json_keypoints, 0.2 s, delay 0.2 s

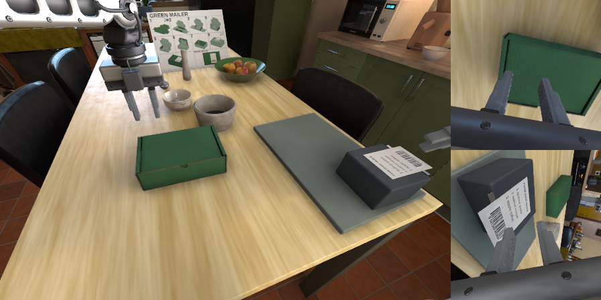R 305 -517 145, 26 81 -52, -13 56 82, 30. L 560 58 155, 0 0 -100, 1 -100 0, 35. Base. Head -15 42. Camera 121 -22 399, 72 -19 -67, -26 -97 0
{"right": {"points": [272.9, -614.8, 206.6, 307.7, -530.9, 124.3, 301.3, -503.1, 164.9]}, "left": {"points": [559.9, 57.8, 274.6, 560.1, 30.5, 154.5, 559.6, 86.0, 154.7]}, "base": [0.0, 0.0, 0.000], "head": [-0.262, 0.735]}

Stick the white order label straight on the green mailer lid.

{"right": {"points": [248.2, -665.1, 196.6, 290.8, -579.6, 119.8, 290.3, -555.1, 163.0]}, "left": {"points": [559.8, 57.8, 274.9, 560.1, 30.4, 154.8, 559.6, 85.9, 154.9]}, "base": [-0.2, 0.0, 0.000]}
